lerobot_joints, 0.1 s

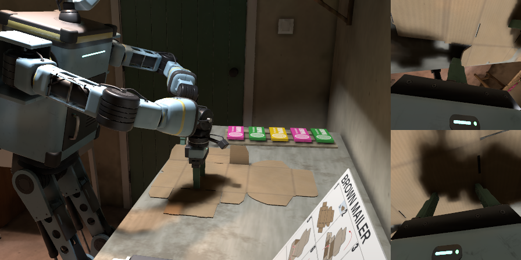R joints 90 17 -98 78 78 -75 62, 504 -72 15, 1 0 -100, 2 -100 0, 87. L joints 82 55 -92 115 84 -54 56, 390 166 45, 1 -44 -90, -1 -90 44, 0. Torso joints 489. Base. Camera 741 -1236 556, -20 93 -30, 98 21 0
{"right_j1.pos": 89.6, "right_j2.pos": 17.3, "right_j3.pos": -97.7, "right_j4.pos": 77.6, "right_j5.pos": 78.3, "right_j6.pos": -75.2, "right_j7.pos": 61.7, "right_grip.pos": 79, "left_j1.pos": 82.2, "left_j2.pos": 55.0, "left_j3.pos": -92.2, "left_j4.pos": 114.8, "left_j5.pos": 83.6, "left_j6.pos": -54.4, "left_j7.pos": 56.2, "left_grip.pos": 0, "t1.pos": 489.4, "forward.pos": 0.0, "left.pos": 0.0, "turn_left.pos": 0.0}

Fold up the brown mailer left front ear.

{"right_j1.pos": 88.8, "right_j2.pos": 17.1, "right_j3.pos": -98.2, "right_j4.pos": 77.2, "right_j5.pos": 77.7, "right_j6.pos": -74.3, "right_j7.pos": 61.9, "right_grip.pos": 80, "left_j1.pos": 83.7, "left_j2.pos": 51.2, "left_j3.pos": -92.5, "left_j4.pos": 115.1, "left_j5.pos": 80.4, "left_j6.pos": -57.4, "left_j7.pos": 61.9, "left_grip.pos": 0, "t1.pos": 488.3, "forward.pos": 0.0, "left.pos": -0.1, "turn_left.pos": 0.0}
